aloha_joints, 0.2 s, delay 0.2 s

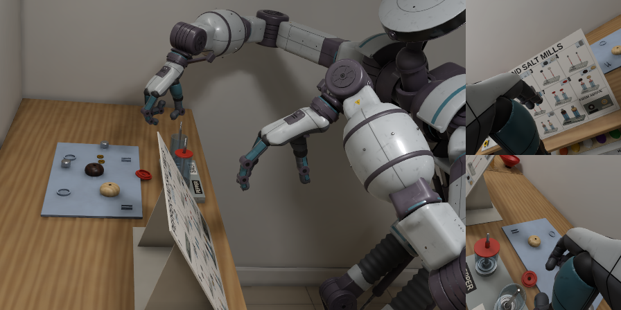R joints 121 72 -89 113 88 -59 18, 686 -313 160, -11 7 -99, 90 43 -7, 27, tips 24 26 133, 25 91 135, 8 54 93. L joints 89 55 -36 140 62 -108 62, 563 210 252, 0 0 -100, -100 0 0, 119, tips 22 14 152, 30 -130 154, 6 -130 154. Torso joints 412. Base. Camera 1065 1231 809, -33 -85 -42, -94 30 13
[1.547, 0.968, -0.626, 2.437, 1.085, -1.887, 1.089, 1.00, 0.022, 0.014, 0.152, 0.030, -0.130, 0.154, 0.006, -0.130, 0.154, 2.105, 1.263, -1.551, 1.968, 1.533, -1.025, 0.320, 0.23, 0.024, 0.026, 0.133, 0.025, 0.091, 0.135, 0.008, 0.054, 0.093, 0.412, 0.000, 0.000, 0.000]

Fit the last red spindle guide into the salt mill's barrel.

[1.548, 0.969, -0.625, 2.436, 1.087, -1.886, 1.089, 1.00, 0.022, 0.014, 0.152, 0.030, -0.130, 0.154, 0.006, -0.130, 0.154, 2.034, 1.156, -1.539, 1.713, 1.894, -1.066, -0.145, 0.23, 0.024, 0.025, 0.133, 0.025, 0.092, 0.135, 0.008, 0.055, 0.094, 0.412, 0.000, 0.000, 0.000]
